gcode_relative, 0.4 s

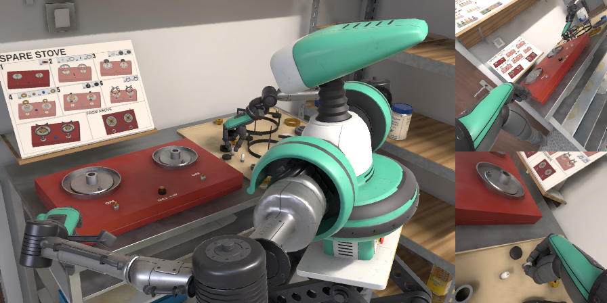R 473 -368 34, 1 0 -100, 96 29 1, 0, tips 15 37 124, 16 56 125, 6 44 72, -10 40 64, -21 39 57. L 479 382 121, 23 -32 -92, -52 76 -39, 90, tips 15 6 125, 21 -99 126, 4 -99 125, -12 -100 122, -28 -99 104. Base. Camera -115 938 729, 38 -81 -44, -89 -44 5

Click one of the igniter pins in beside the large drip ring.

T1 G91 G1 X-0.6 Y-0.3 Z20.9 A0.0 B0.0 C0.0 S0.2
T1 M100 (thumb) -0.9 -8.3 4.1
T1 M100 (index) -1.5 7.5 3.6
T1 M100 (middle) 0.0 0.2 -4.1
T1 M100 (ring) 0.1 -0.2 -4.1
T1 M100 (little) 0.7 0.1 -2.4
